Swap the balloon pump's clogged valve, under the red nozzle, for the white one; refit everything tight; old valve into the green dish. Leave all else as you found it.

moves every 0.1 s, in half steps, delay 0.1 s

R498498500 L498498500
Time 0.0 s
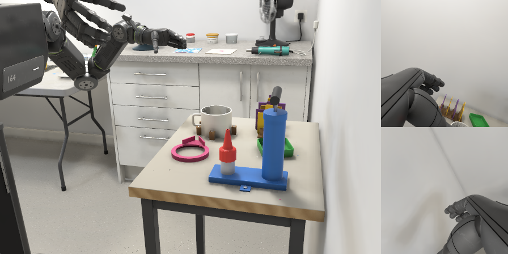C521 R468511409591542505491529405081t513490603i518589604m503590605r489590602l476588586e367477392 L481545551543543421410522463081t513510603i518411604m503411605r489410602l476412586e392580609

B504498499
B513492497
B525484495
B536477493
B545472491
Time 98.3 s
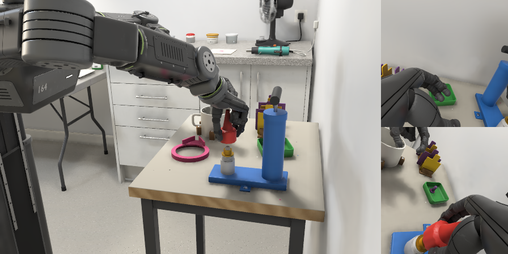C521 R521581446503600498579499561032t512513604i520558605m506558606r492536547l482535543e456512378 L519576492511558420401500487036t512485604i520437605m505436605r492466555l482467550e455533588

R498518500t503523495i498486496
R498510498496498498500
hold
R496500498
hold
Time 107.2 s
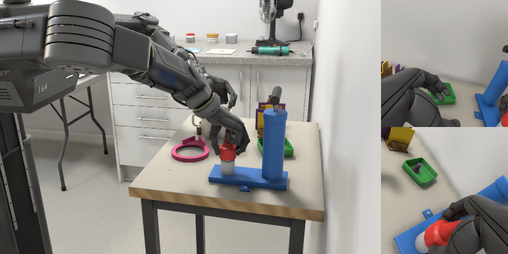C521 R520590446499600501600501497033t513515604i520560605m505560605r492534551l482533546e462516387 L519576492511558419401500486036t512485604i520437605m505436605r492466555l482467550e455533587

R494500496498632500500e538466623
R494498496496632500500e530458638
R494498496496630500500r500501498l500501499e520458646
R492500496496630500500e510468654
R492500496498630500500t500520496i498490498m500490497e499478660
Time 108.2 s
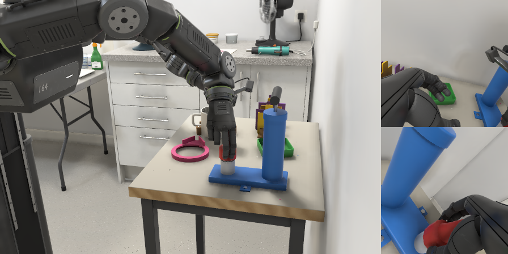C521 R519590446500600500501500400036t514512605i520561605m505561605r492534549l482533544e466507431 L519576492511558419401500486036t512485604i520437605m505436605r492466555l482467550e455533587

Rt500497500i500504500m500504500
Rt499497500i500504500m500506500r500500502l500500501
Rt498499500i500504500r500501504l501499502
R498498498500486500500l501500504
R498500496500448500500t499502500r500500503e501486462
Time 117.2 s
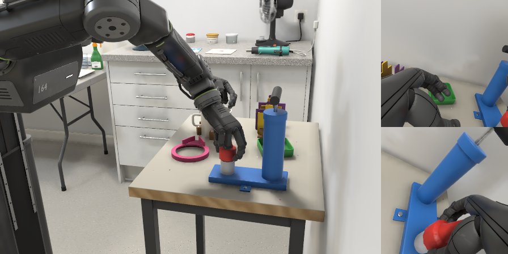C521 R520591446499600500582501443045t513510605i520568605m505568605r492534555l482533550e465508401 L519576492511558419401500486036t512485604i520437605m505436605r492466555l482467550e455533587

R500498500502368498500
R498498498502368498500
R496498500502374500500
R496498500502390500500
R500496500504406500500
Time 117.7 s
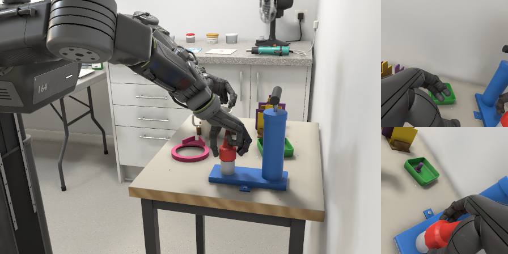C521 R520591447499600499594502535045t513510605i520568605m505568605r492534555l482533550e459510385 L519576492511558419401500486036t512485604i520437605m505436605r492466555l482467550e455533587

R502496500504422498500t500502500i500498500m500498500e494522480
R504496498504446496500t500505500i500495500m500495500e494546472
hold
R498498496502492498500t499500500i500495500m500496500
R498500498t499499500i500495500m500496500
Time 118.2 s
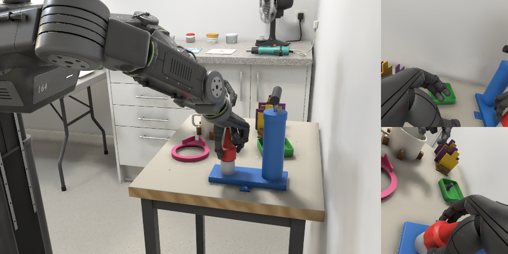C521 R520591446500600500569500572038t513513605i520563605m505563605r492534555l482533550e458514381 L519576492511558419401500486036t512485604i520437605m505436605r492466555l482467550e455533587

R498500500500504500500i500495500m500496500
Ri500499500m500496500
R496498498500504500500m500496501
R496500498500506500500m500496501
R496500498500528502500t501508499i500495499m500498499e500502500
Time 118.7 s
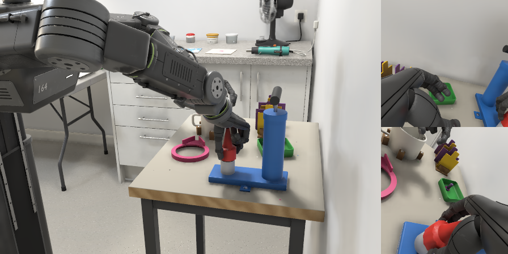C521 R520591447500600500571500571036t512511605i520561606m505559606r492534555l482533550e458513381 L519576492511558419401500486036t512485604i520437605m505436605r492466555l482467550e455533587

R496500498500556502500t501515498i499492498m500495497r500500498l500500498e500516496
R496500496500580500500t502520496i499490498m500492496l501500498
R498498496500602498500t503520496i499489497m500490496r500500497
R498498496500618496500t504521495i499487497m500488496l501500498
R498498498500628496500i498487497r500500498
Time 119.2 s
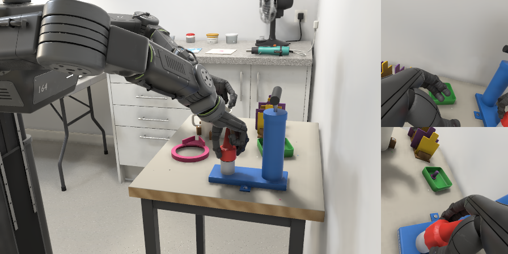C521 R520591446498600500596502529032t512515604i521560605m506560605r492534553l483533548e460516383 L519576492511558419401500486036t512485604i520437605m505436605r492466555l482467550e455533587

R498498498500630498500r500500498l500500498e537512577
R496498498500632498500r500500498l500500498e540488601
R494498498498632500500e536460625
R494498500496632500500t503522495m499490497r500500498l500501498e528450644
R494498500496632500500e516450654
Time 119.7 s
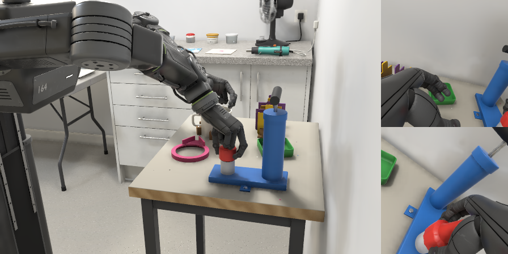C521 R520591446499600501578501438032t512514604i520559605m506559605r492533550l482533545e467513404 L519576492511558419401500486036t512485604i520437605m505436605r492466555l482467550e455533587

R494498498496632500500e507464662
R494498500498624500500t502516497i499491498m500493498r500501499e497480660
R496496502498588498500t500506499i500497499m500498499r500501500e492494618
R498494502500540498500t499500500i500501500m500501500r500500501
R498496498500474498500t499499500i500501500m500501500e498486492
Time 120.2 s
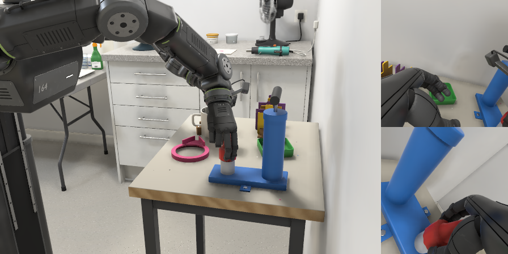C521 R519591446499600500505500400034t512514604i520560605m505560605r492534549l482534544e467507431 L519576492511558419401500486036t512485604i520437605m505436605r492466555l482467550e455533587

R498498498500418500500t500498500i499501500m500501500e503486428
R498498500500384500500t500498500i500502500m500502500e502492386
R500498502502370500500t500496500i500507500m500507500r500500501l500500501e498508364
R502496502502368498500r500500502e490516362
R500498502502366498500t501500500l500499504e482538354
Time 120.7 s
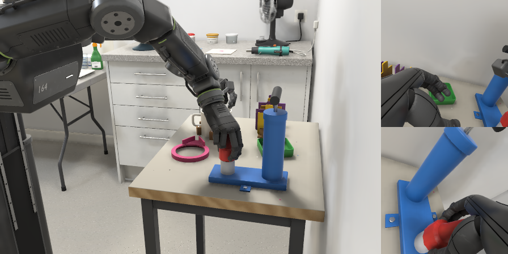C521 R520591446499600499557500418040t512510604i520563605m505563605r492534550l482534544e467505415 L519576492511558419401500486036t512485604i520437605m505436605r492466555l482467550e455533587

R500496502502366498500m500502500r500500502l500499503e472548356
R498498500502366498500t500503500
R498498500502366498500t500502500r500500502l500500501
R496498500502370500500l500500501
R498498500502384500500r500500502l500500501
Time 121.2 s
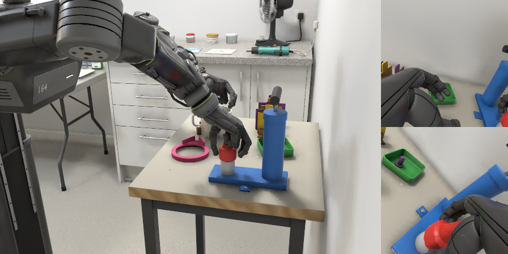C521 R520591446499600499599501512044t513511604i520568605m505568605r492534553l482533548e460511386 L519576492511558419401500486036t512485604i520437605m505436605r492466555l482467550e455533587

R500496498504402498500l500500501
R502496500504416498500i500499500m500499500r500500502l500500502e494506486
R502494500504438496500t500505500i500495500m500495500e492538472
hold
R498498496t500501500i500495500m500495500
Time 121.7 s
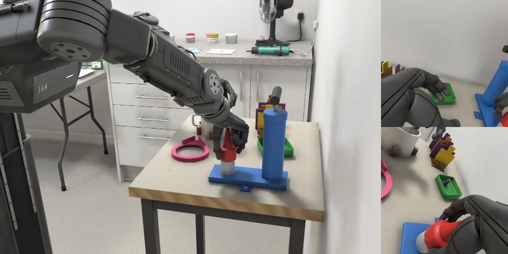C521 R520591447500600499572501570040t513512604i520565605m505565605r492534555l482533550e458513382 L519576492511558419401500486036t512485604i520437605m505436605r492466555l482467550e455533587

R498500498t500499500i500495500m500495500
R498500500500502500500i500495500m500495500
Ri500499500m500495500
R498500498500504500500t500507499i499498499m500498499
Rt501517498i499494499m500495498r500500498l501501498
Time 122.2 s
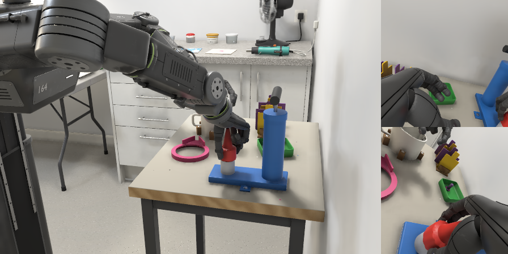C521 R520591447500600500570500571036t513511605i520560606m505559606r492534555l482533550e458513381 L519576492511558419401500486036t512485604i520437605m505436605r492466555l482467550e455533587

R496500496500520500500t501518497i499493498m500494497e502496504
R496500498500546502500r500500497e500508498
R496500498500570500500t501516497i499490498m500492498l500500498e500522494
R498500498500592500500t502517497m499490497r500500498
R498498496500610498500t503519496i499488498m499489497r500500498l500500498
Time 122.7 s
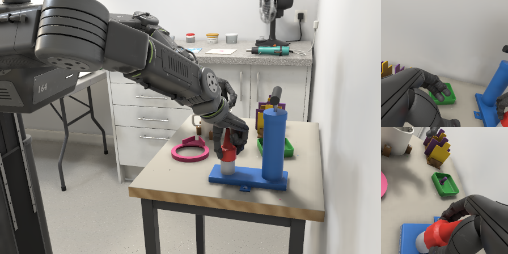C521 R520591446499600500587501549033t511515604i520560605m506560605r492534552l482534547e458515381 L519576492511558419401500486036t512485604i520437605m505436605r492466556l482467550e455533587

R498498496500624498500t504521495i498487497m499488496r500500498l500500498
R498498498500630496500t503522495r500500498e535512569
R496498498498632498500r500500498l500501498e539496593
R494500498498632500500r500500498e538468617
R494500498498632500500e532454638
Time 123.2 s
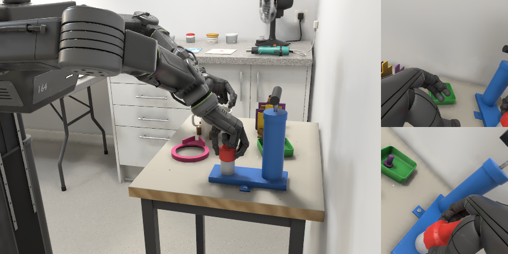C521 R520591446500600501592501461032t513514605i520560605m504559605r492534549l482534545e465516396 L519576492511558419401500486036t512485604i520437605m505436605r492466555l482467550e455533587

R494498498496630500500e522454646
R492498498496630500500t502523494r499501499l500501499e510460654
R492500498496630500500i499489497m500491497l500500499e499472666
R494498500498606500500t501511498i499494499m500496499e492488638
R498496502500564498500t499500500i499500500m500501500r501499501l500499501
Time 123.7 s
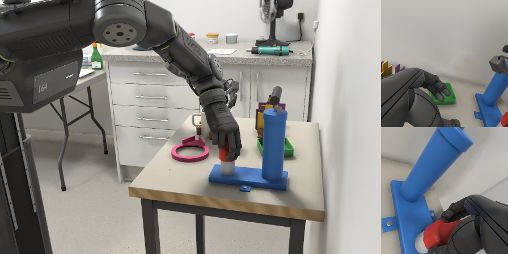C521 R519591445499600500520500402032t513514604i521559605m504558604r491534548l482535543e467508427 L519576492511558419401500486036t512485604i520437605m505436605r492466555l482467550e455533587

Rt500499500i499501500m500502500l500500501
Rt500498500i500501500m500501500
Rt501498500i500502500m500502500
Rt501497500i500503500m500503500
Rt501497500i500506500m500506500r499500503l501499502
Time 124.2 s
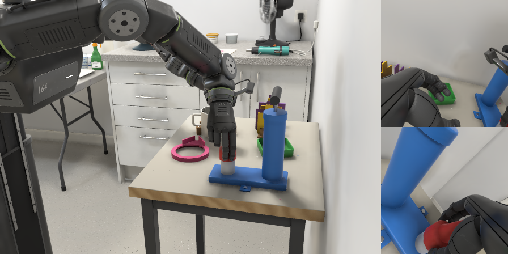C521 R520591446500600500501500400038t512511604i520562605m504561605r493533549l482535544e467508431 L519576492511558419401500486036t512485604i520437605m505436605r492466555l482467550e455533587

Rt500499500
R496498498500490500500t500501500i500503500m501504500l500499502
R498498496500454500500r500501503e501486466
R498498496500412500500r500501503l500500501e503482422
R500498498500382500500l500500501e502492384
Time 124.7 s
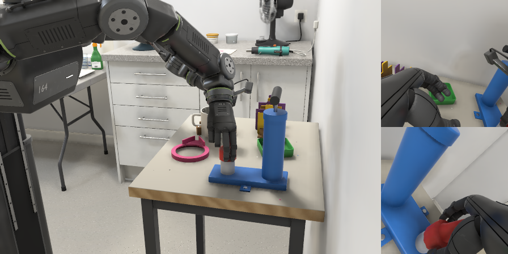C521 R519591446500600500509500400044t513510604i520567605m505567605r492533552l482534546e467507430 L519576492511558419401500486036t512485604i520437605m505436605r492466555l482467550e455533587

R500498500502370500500r500500502l500500501e498508366
R500498502502368500500l500500501e490518362
R498498502502368500500l500500501e480540352
R500496502502368498500l500500501e472548360
R500498500502368498500l500500501
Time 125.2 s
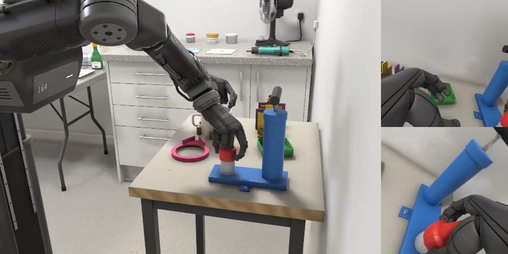C521 R520591446499600499590501456044t513511604i520567605m505567605r492534555l482533548e465510397 L519576492511558419401500486036t512485604i520437605m505436605r492466555l482467550e455533587

R500498498502366498500l501499502
R496500500502370500500l500500501
R496500500502386500500l500500501
R498498500504402500500
R502496498504416498500t500502500i500498500m500499500e494516482
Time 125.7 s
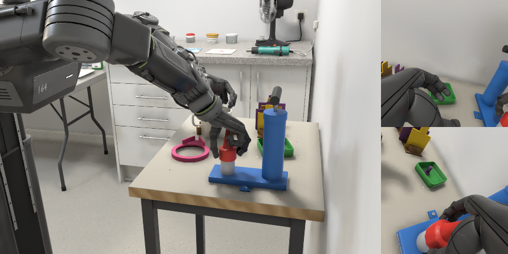C521 R520592447499600498589502546044t513511604i520567605m505567605r492534555l482533550e459509385 L519576492511558419401500486036t512485604i520437605m505436605r492466555l482467550e455533587

R504494498504442496500t500505500i500495500m500495500
Ri500495500
R498500498t499500500i500495500m500495500
R498500498502500500500i500495500m500495500
Rt499499500i500495500m500495500
